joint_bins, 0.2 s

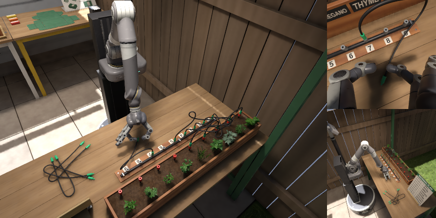R joints 5 32 -6 130 4 -14 104, 584 -112 891, 48 -14 -87, -34 -94 -4, 24, tips 0 -25 157, 30 123 159, 0 22 160, -30 125 157. Torso joints 800. Base. Camera 1258 -405 1873, -59 39 -70, 52 85 4

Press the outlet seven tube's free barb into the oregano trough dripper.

131 129 125 108 114 185 112 40 128 128 128 128 128 128 128 128 128 128 128 128 128 128 128 128
